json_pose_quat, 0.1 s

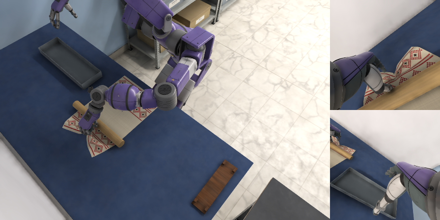R 392 -430 282, 0 0 -100, 100 0 0, 96, tips 15 -12 123, 21 106 124, 4 106 125, -13 107 122. L 666 32 44, 0 0 -100, -100 -1 0, 27, tips 14 -18 124, 15 -76 126, 6 -44 74, -10 -40 66. Base. Camera 852 701 1107, -41 -38 -83, -68 73 0
{"right": {"position": [0.392, -0.430, 0.282], "rotation": [0.000, 0.707, 0.707, 0.001], "gripper": 0.096, "thumb": [0.015, -0.012, 0.123], "index": [0.021, 0.106, 0.124], "middle": [0.004, 0.106, 0.125], "ring": [-0.013, 0.107, 0.122]}, "left": {"position": [0.666, 0.032, 0.044], "rotation": [0.000, -0.712, 0.703, 0.001], "gripper": 0.027, "thumb": [0.014, -0.018, 0.124], "index": [0.015, -0.076, 0.126], "middle": [0.006, -0.044, 0.074], "ring": [-0.010, -0.040, 0.066]}, "base": [0.000, 0.000, 0.000]}

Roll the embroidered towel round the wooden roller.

{"left": {"position": [0.676, 0.047, 0.045], "gripper": 0.031, "thumb": [0.014, -0.015, 0.123], "index": [0.014, -0.078, 0.125]}}
